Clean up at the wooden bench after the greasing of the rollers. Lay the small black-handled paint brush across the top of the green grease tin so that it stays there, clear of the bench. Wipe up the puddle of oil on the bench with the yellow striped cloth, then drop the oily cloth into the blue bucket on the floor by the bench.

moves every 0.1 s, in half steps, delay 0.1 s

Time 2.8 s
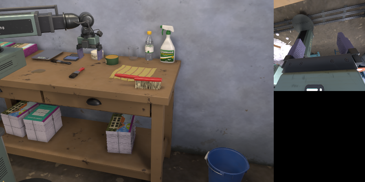C527 R439605553500600500596500473094e415556546

hold
R500504500
R500512500e500512500
R500522500e500522500
R500534500e500534500
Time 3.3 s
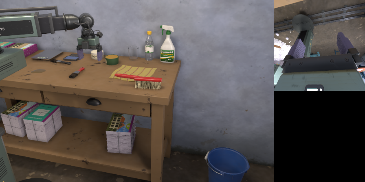C527 R439607553500600500596500473094e415559546

R500546500e500540500
R500554500e500544500
R500556500e500544500
R500556500e500544500
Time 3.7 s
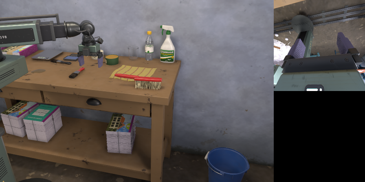C527 R439617553500600500596500473094e415568546

R500558500e500542500
R500556500e500542500
R500556500e500542500
R500558500e500542500
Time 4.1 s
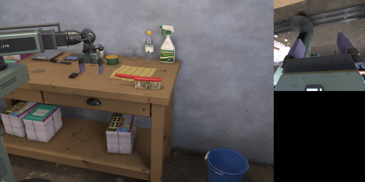C527 R439627553500600500596500473094e415578546

R500556500e500542500
R500556500e500542500
R500556500e500542500
R500556500e500542500
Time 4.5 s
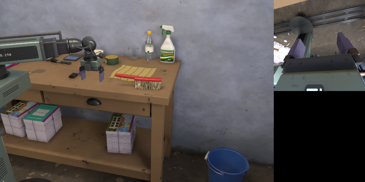C527 R439638553500600500596500473094e415588546

R500556500e500542500
R500556500e500544500
R500552500e500542500
R500542500e500542500
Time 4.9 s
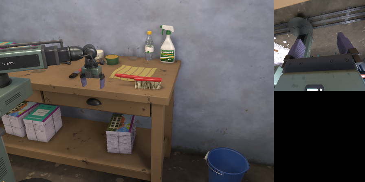C527 R439647553500600500596500473094e415598546

R500530500e500530500
hold
hold
hold
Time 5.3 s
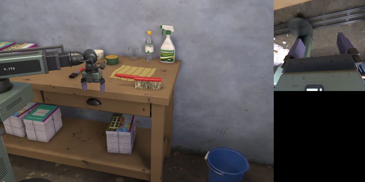C527 R439651553500600500596500473094e415602546

hold
R489500520500494500472
R476500545500486500500
R460500569500478500500
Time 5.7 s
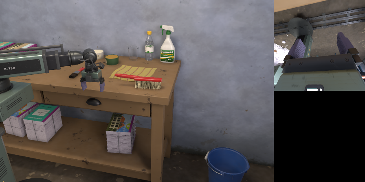C527 R436651558500600500598500478094e412602550

R450500587500474500500
R447500595500472500500
R445500595503470501500
R445500595503468501500
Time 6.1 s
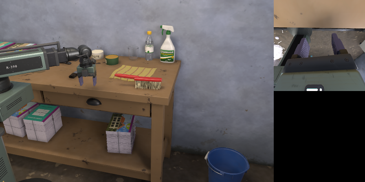C527 R423651580500600500600500502066e403602565

R447500595501470502500
R448500596501470502500
R445500595503470501500
R445500595503470501500
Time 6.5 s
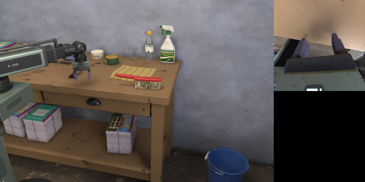C527 R413651599500600499597500523066e394602582

R448500596501470502500
R448500596501470502500
R445500595503470501500
R445500595503470501500
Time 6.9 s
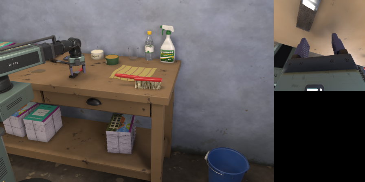C527 R401651620500600499590500544066e386602600

R446500597502470499500
R446500597500470500500
R446500597501470502500
R448500596501470502500
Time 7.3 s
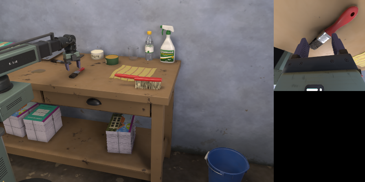C527 R389651641500600499577500563066e377602619

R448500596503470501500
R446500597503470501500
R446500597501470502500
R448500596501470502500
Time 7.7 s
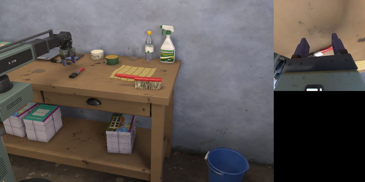C527 R377651662500600500561500579066e368602639

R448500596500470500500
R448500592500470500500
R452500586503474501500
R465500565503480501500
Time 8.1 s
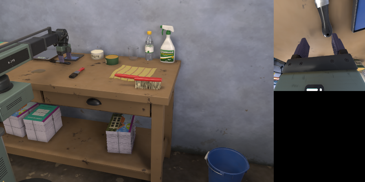C527 R364651684500600500540500591066e360602658

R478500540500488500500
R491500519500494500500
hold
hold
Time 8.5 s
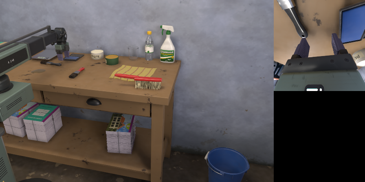C527 R363651688500600500536500593066e357602664

hold
R460500487
R421500473
R415500469
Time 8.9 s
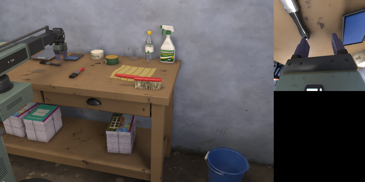C527 R354651685500600500536500593066e350602661

R433500476
R462500488
R488500497
hold
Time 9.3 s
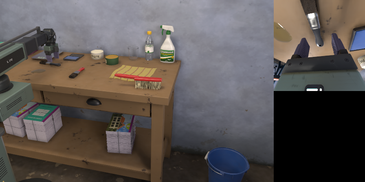C527 R345651682500600500537500593066e342602657

hold
R500502500
R500512500e502512499
R500526500e502526499
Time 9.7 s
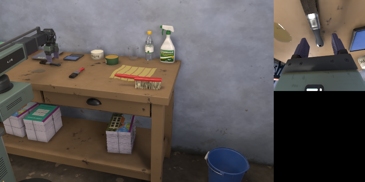C527 R345652682500600500537500593066e342603657

R500538500e502538499
R500538500e502538499
R500528500e500528500
R500512500e500512500
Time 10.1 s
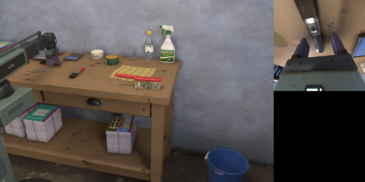C527 R345659682500600500537500593066e342611657

hold
hold
hold
R497500499500500500479
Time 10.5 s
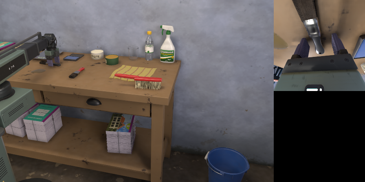C527 R345660682500600500537500593066e342611657

R485500500500502500500
R474500500
R480500500500502500500
hold
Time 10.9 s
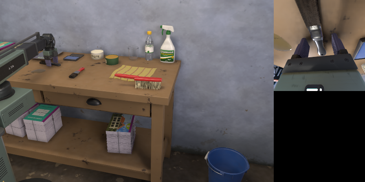C527 R341660682500600500538500593066e338611657

hold
hold
R500500500500500500460
R500500500500500500460
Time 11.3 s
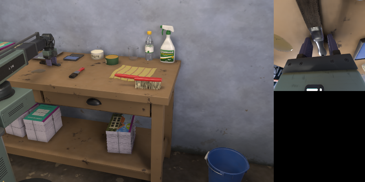C527 R341660682500600500538500593027e338611657

R500500500500500500469
hold
hold
R500496500
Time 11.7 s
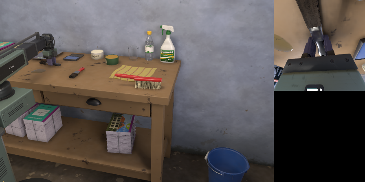C527 R341660682500600500538500593026e338611657

R500484500e502484499
R500466500e502468499
R500452500e502458499
R500446500e502456499
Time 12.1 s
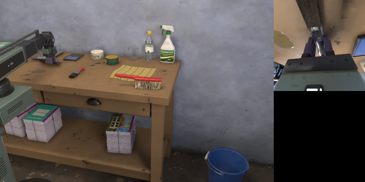C527 R341653682500600500538500593026e338604657

R500446500e502456499
R500450500e500458500
R500464500e500464500
hold
